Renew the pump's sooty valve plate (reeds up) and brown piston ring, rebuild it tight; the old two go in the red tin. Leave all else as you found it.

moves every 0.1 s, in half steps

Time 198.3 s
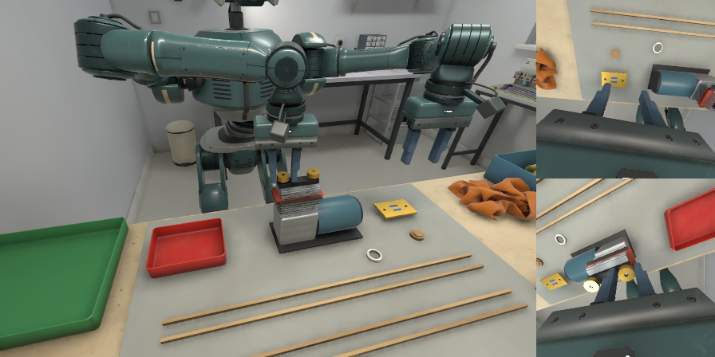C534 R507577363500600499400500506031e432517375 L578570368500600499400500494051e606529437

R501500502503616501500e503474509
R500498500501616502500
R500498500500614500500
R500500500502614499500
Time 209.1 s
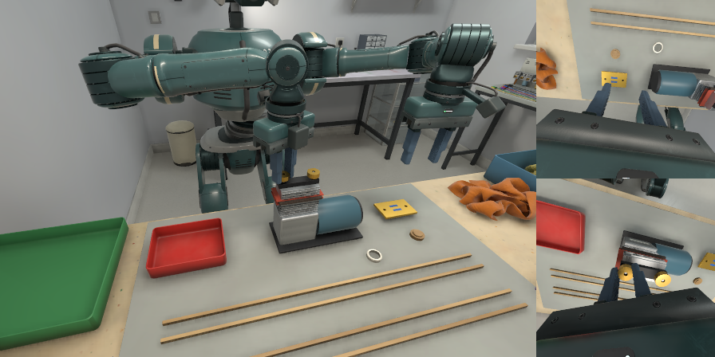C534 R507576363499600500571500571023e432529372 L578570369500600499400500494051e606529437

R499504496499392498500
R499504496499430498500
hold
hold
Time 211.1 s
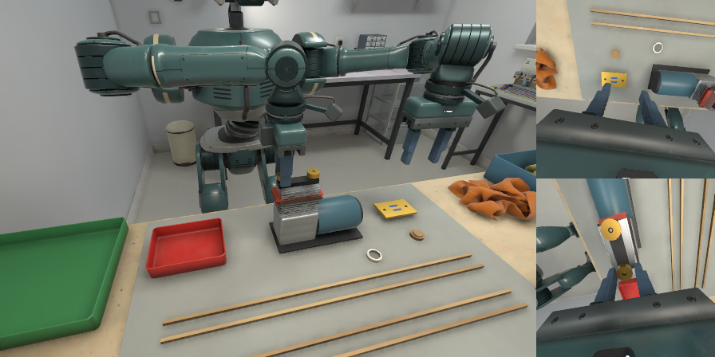C534 R507576363500600500518500402031e432524373 L578570368500600499400500494051e606529437

R500500500501614502500
R500500500500612500500
R502500499500612500500
R500500500503614501500
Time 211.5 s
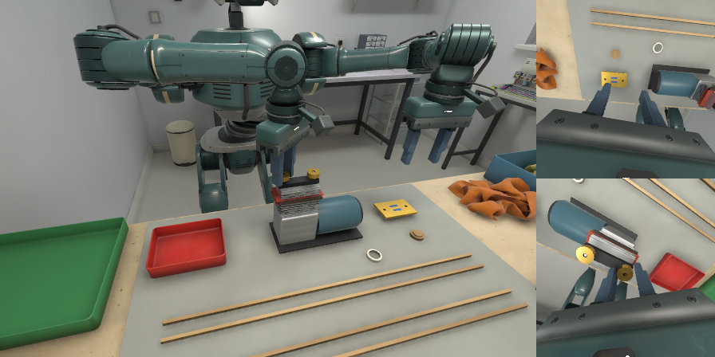C534 R507577363500600499432499427031e432521373 L578570368500600499400500494051e606529437

R500500500503614501500e502480506
R500498500500614500500
R501498502500614500500
R501500502503614501500
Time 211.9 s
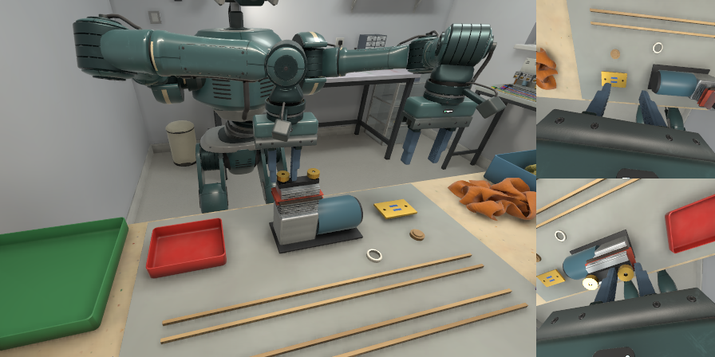C534 R507576363500600499400500501031e432517375 L578570368500600499400500494051e606529437

R502500499503612501500
R502500499503612501500
R500498500500606500500
R500500500500568500500
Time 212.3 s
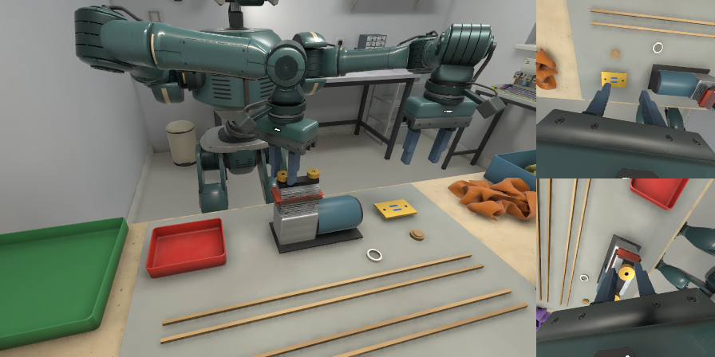C534 R507576363500600499431500572031e433514376 L578570368500600499400500494051e606529437

R500500500500526500500
hold
R500500500500500500483
hold
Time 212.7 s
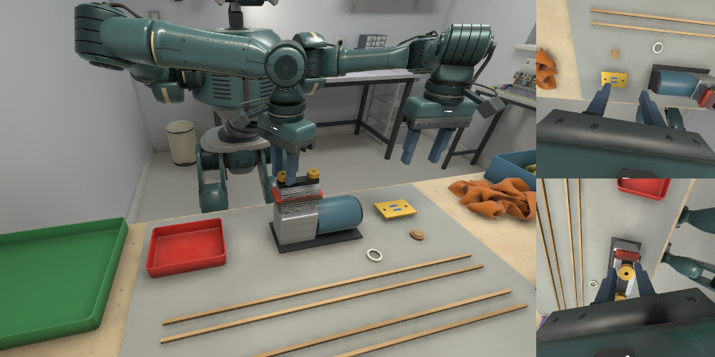C534 R507576363500600499440501580028e433513376 L578570368500600499400500494051e606529437

R500498500
hold
R501498497500492500500
R501498497500454500500
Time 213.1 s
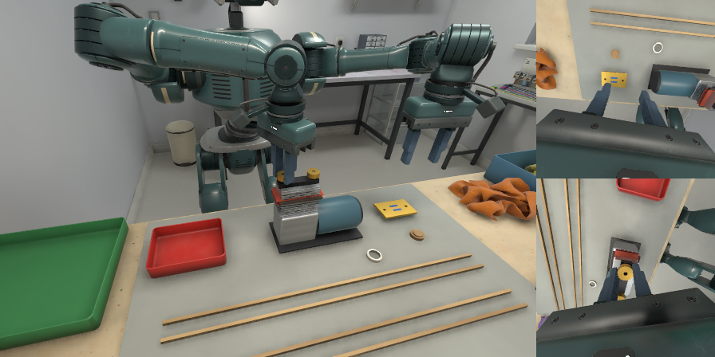C534 R507576363500600500438500579024e433513376 L578570368500600499400500494051e606529437

R501498497499412498500
R501498497497390499500
R501498497497386499500
R501500497497384499500
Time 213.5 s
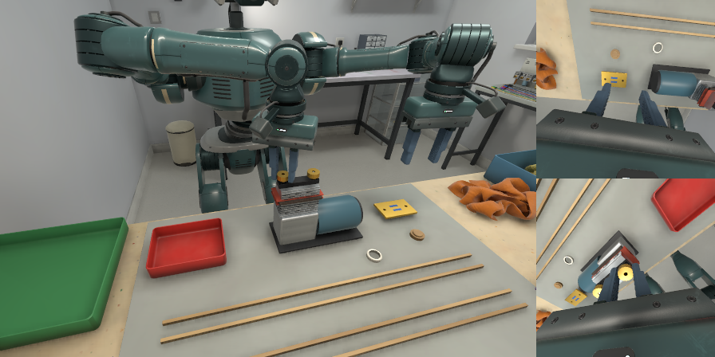C534 R507576363499600500402499520023e432517375 L578570368500600499400500494051e606529437

R502500499499384498500
R500500500499386498500e497512497
R499500498499386496500
R499500498499386496500
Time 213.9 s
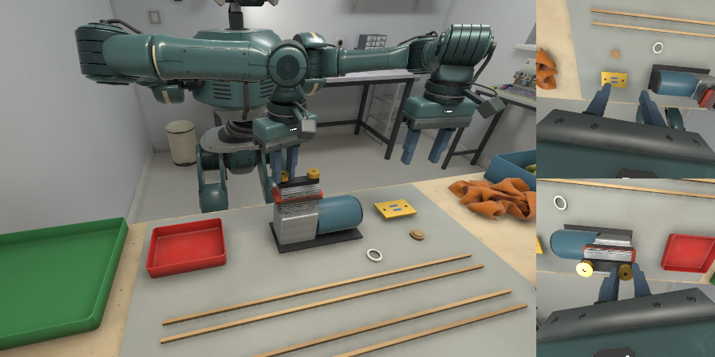C534 R507576363499600500419499441023e432520374 L578570368500600499400500494051e606529437

R499500498499386498500
R499500498499386498500
R499500498499388498500
R499500498499388498500
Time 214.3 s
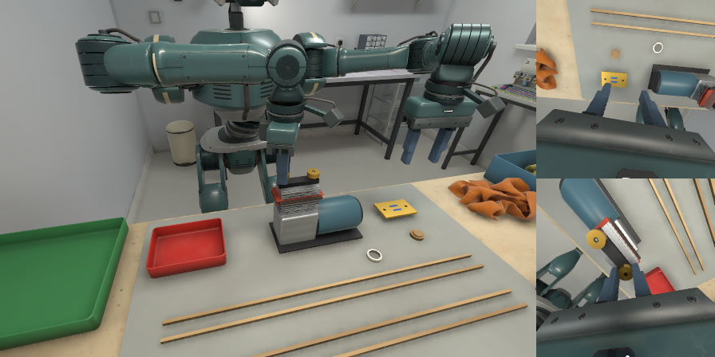C534 R507576363499600500489500401023e432523373 L578570368500600499400500494051e606529437

R499500498499386498500e497504499
R499502498499386498500
R499502498499386498500
R499502496499386498500
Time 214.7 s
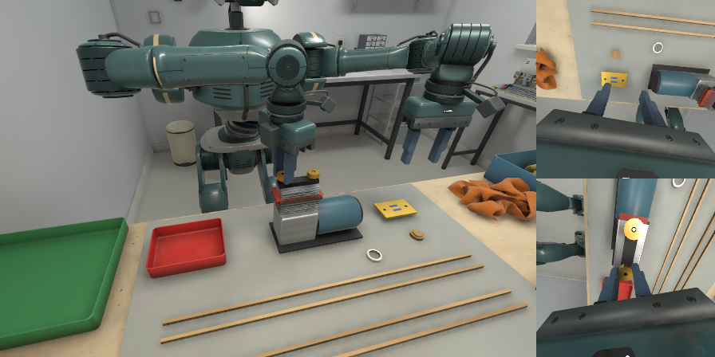C534 R507576363499600500565500424023e432525373 L578569368500600499400500494051e606529437

R499502496497386499500
R499502496497388497500
R499502496499388496500
R499502496499386498500
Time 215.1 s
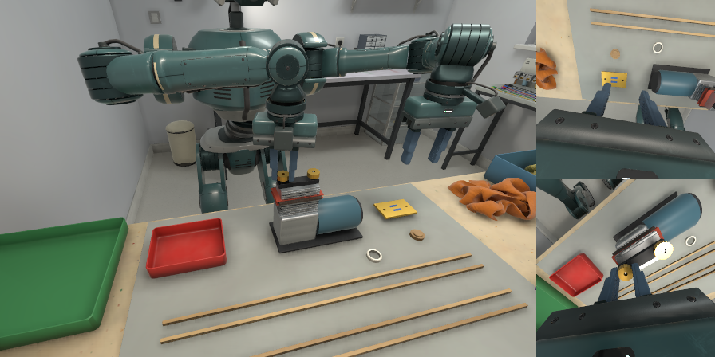C534 R507576363500600500599500486023e432528372 L578570369500600499400500494051e606529437

R499502496499386498500
R499502496499386498500
R499502496499386496500
R499502496499386496500e497502499
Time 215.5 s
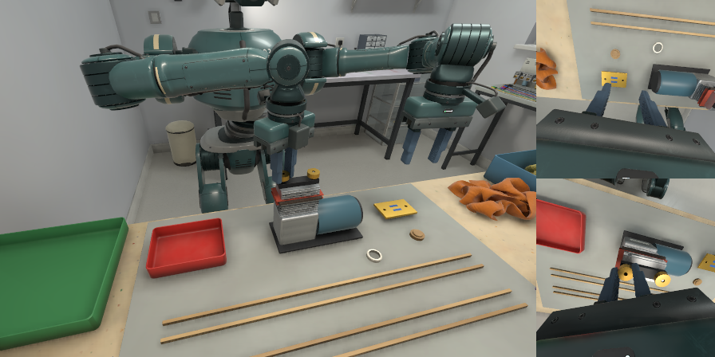C534 R507576363499600500570501571023e432530372 L578570369500600499400500494051e606529437

R499502498499394498500
R499498498497432499500
R499494498
R499494498500496500500
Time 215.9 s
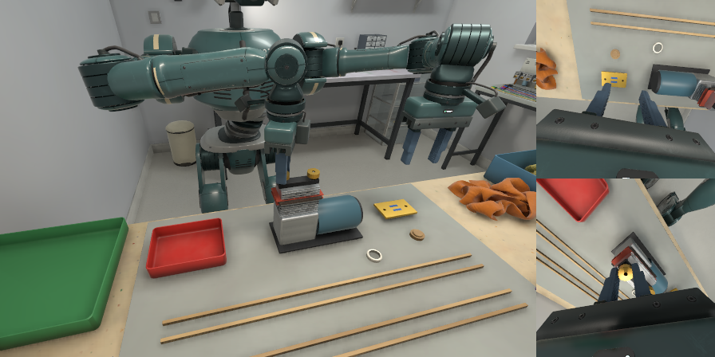C534 R507575363500600500526500597023e432530372 L578570368500600499400500494051e606529437

R499496498
hold
hold
R499484498
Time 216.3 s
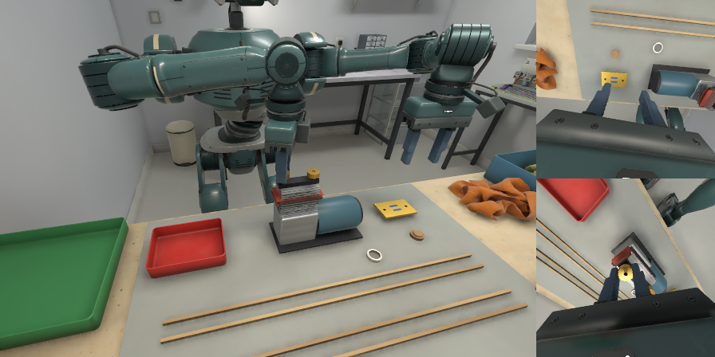C534 R507575363500600500526500597023e432529372 L578570368500600499400500494051e606529437

R499470498
R493462492500508500500
R484466485500514500500 L497500499502502499500
R466486466500524500500 L485500499502504499500
